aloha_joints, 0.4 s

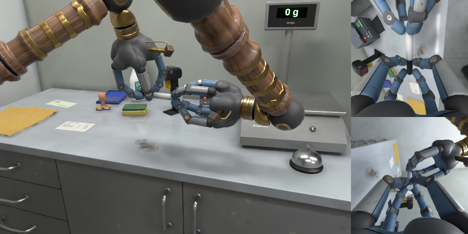R joints -17 71 134 47 -39 -112 -90, 774 19 179, -1 100 1, 74 0 67, 11, tips 0 -14 178, 16 0 179, 0 16 178, -15 0 178. L joints 29 39 -58 100 21 -101 79, 772 123 190, 38 2 -92, -67 -68 -29, 26, tips 0 23 178, 23 0 178, 0 -22 178, -23 1 178. Torso joints 530. Camera 82 -337 430, 82 44 -36, 46 -89 -3
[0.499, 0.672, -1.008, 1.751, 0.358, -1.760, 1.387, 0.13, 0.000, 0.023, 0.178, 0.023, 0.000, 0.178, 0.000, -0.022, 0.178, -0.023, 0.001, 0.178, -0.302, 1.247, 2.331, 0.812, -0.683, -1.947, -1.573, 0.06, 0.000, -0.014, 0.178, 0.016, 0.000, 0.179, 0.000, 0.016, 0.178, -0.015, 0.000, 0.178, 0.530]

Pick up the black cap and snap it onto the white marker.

[0.495, 0.673, -1.008, 1.749, 0.358, -1.759, 1.389, 0.05, 0.000, 0.018, 0.176, 0.017, 0.003, 0.175, -0.002, -0.017, 0.175, -0.018, 0.000, 0.176, -0.305, 1.247, 2.332, 0.812, -0.679, -1.943, -1.572, 0.00, 0.001, 0.008, 0.164, -0.016, -0.002, 0.156, 0.001, -0.015, 0.157, 0.016, 0.000, 0.156, 0.530]
